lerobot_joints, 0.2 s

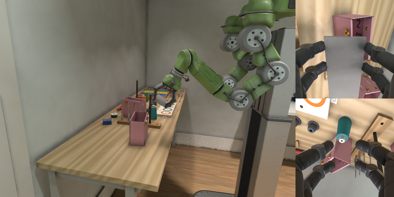R joints -1 -46 71 101 42 -122 -62, 450 -195 223, 47 0 -88, -23 97 -12, 32, tips 18 -24 146, 18 24 146, -18 24 146, -18 -24 146. L joints -6 -35 64 102 45 -131 -128, 468 170 234, 47 0 -88, 88 -1 47, 55, tips 18 35 146, 18 -36 146, -18 -35 146, -18 35 146. Torso joints 787. Base. Camera 378 1104 487, 16 -96 -25, -98 -17 2
{"right_j1.pos": -0.7, "right_j2.pos": -45.8, "right_j3.pos": 71.4, "right_j4.pos": 101.1, "right_j5.pos": 41.8, "right_j6.pos": -122.1, "right_j7.pos": -62.1, "right_grip.pos": 26, "right_thumb_x.pos": 18.5, "right_thumb_y.pos": -23.9, "right_thumb_z.pos": 146.5, "right_index_x.pos": 18.4, "right_index_y.pos": 24.3, "right_index_z.pos": 146.3, "right_middle_x.pos": -18.4, "right_middle_y.pos": 24.2, "right_middle_z.pos": 146.1, "right_ring_x.pos": -18.4, "right_ring_y.pos": -24.2, "right_ring_z.pos": 146.2, "left_j1.pos": -5.6, "left_j2.pos": -34.7, "left_j3.pos": 64.3, "left_j4.pos": 102.4, "left_j5.pos": 45.1, "left_j6.pos": -131.0, "left_j7.pos": -128.5, "left_grip.pos": 43, "left_thumb_x.pos": 18.2, "left_thumb_y.pos": 35.0, "left_thumb_z.pos": 146.2, "left_index_x.pos": 18.4, "left_index_y.pos": -35.6, "left_index_z.pos": 146.2, "left_middle_x.pos": -18.4, "left_middle_y.pos": -35.3, "left_middle_z.pos": 146.3, "left_ring_x.pos": -18.4, "left_ring_y.pos": 35.3, "left_ring_z.pos": 146.1, "t1.pos": 787.2, "forward.pos": 0.0, "left.pos": 0.0, "turn_left.pos": 0.0}

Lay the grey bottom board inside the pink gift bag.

{"right_j1.pos": -0.2, "right_j2.pos": -46.0, "right_j3.pos": 71.3, "right_j4.pos": 101.4, "right_j5.pos": 42.1, "right_j6.pos": -122.0, "right_j7.pos": -62.5, "right_grip.pos": 26, "right_thumb_x.pos": 18.5, "right_thumb_y.pos": -24.0, "right_thumb_z.pos": 146.5, "right_index_x.pos": 18.4, "right_index_y.pos": 24.7, "right_index_z.pos": 146.3, "right_middle_x.pos": -18.4, "right_middle_y.pos": 24.5, "right_middle_z.pos": 145.9, "right_ring_x.pos": -18.4, "right_ring_y.pos": -23.4, "right_ring_z.pos": 146.1, "left_j1.pos": -6.0, "left_j2.pos": -34.9, "left_j3.pos": 64.4, "left_j4.pos": 102.5, "left_j5.pos": 44.9, "left_j6.pos": -131.1, "left_j7.pos": -128.1, "left_grip.pos": 31, "left_thumb_x.pos": 18.2, "left_thumb_y.pos": 21.6, "left_thumb_z.pos": 143.4, "left_index_x.pos": 18.4, "left_index_y.pos": -16.0, "left_index_z.pos": 141.8, "left_middle_x.pos": -18.4, "left_middle_y.pos": -15.5, "left_middle_z.pos": 141.8, "left_ring_x.pos": -18.4, "left_ring_y.pos": 16.0, "left_ring_z.pos": 142.4, "t1.pos": 787.2, "forward.pos": 9.9, "left.pos": 45.5, "turn_left.pos": 0.9}
